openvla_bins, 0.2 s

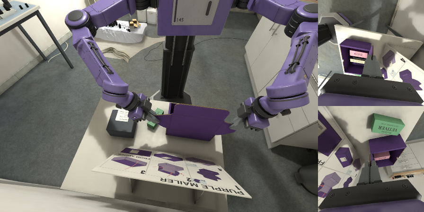R -13 55 603, 62 50 60, 15 -83 54, 6. L 286 75 553, -22 50 84, -15 83 -54, 2. Base. Camera 693, 2 -54 -84

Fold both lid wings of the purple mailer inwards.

128 128 128 128 128 128 1 128 128 128 128 128 128 0 128 128 128
